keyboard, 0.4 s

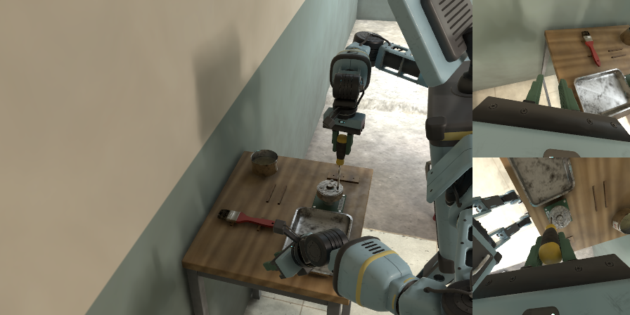R 266 819 1184, 0 100 0, -88 0 48, 29. L 35 874 798, -51 71 49, 69 -1 72, 31. Base. Camera 1053, -4 57 82, 100 7 0

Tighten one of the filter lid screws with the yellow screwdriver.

R> a4 w1 i1 q50 x28
